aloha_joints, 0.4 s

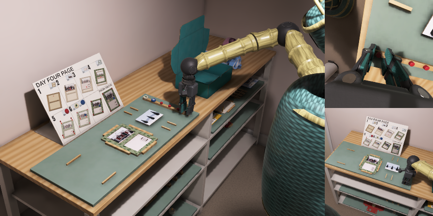R joints 107 57 61 109 94 73 -40, 700 -320 48, 0 0 -100, 100 -2 0, 27. Torso joints 595. Camera -69 1143 1044, 45 -73 -52, -84 -54 3
[1.867, 1.002, 1.064, 1.904, 1.641, 1.276, -0.699, 0.24, 0.595]

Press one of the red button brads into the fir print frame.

[1.864, 1.001, 1.062, 1.902, 1.640, 1.272, -0.700, 0.00, 0.595]
